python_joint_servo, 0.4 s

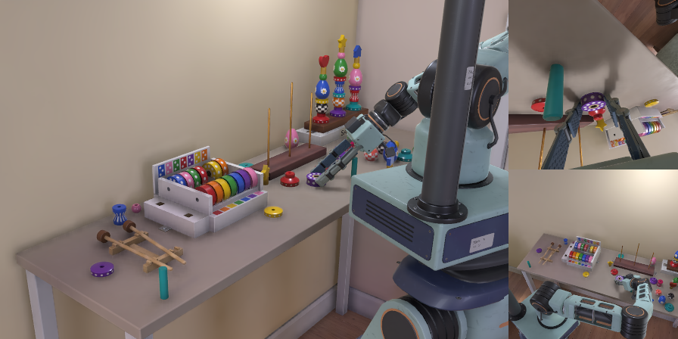R joints 75 77 58 105 -26 35 -86, 508 -61 26, 27 65 -71, -92 38 0, 52. Torso joints 378. Base. Camera -671 772 591, 82 -44 -36, -47 -88 1
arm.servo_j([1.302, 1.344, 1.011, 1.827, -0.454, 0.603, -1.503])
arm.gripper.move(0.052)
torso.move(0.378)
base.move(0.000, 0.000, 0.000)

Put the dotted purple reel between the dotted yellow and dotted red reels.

arm.servo_j([1.314, 1.309, 1.032, 1.854, -0.443, 0.604, -1.490])
arm.gripper.move(0.046)
